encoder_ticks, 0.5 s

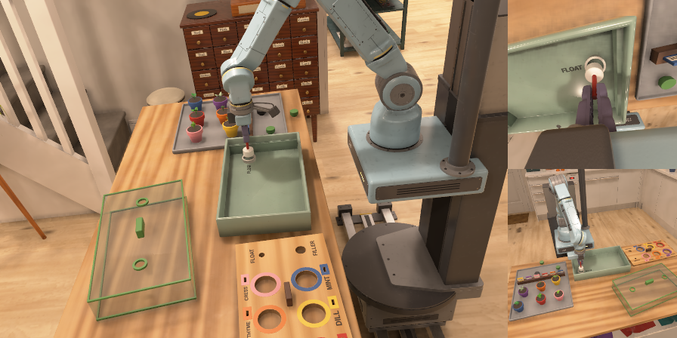R joints 5 29 15 115 -23 44 6, 509 48 92, 0 0 -100, 0 -100 0, 6. Torso joints 468. Base. Camera 433 1175 760, 5 -82 -57, -99 2 -11
2106,2376,2214,3354,1788,2547,2114,6,468,0,0,2048

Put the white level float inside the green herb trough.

2105,2388,2209,3358,1788,2527,2120,4,468,0,0,2048
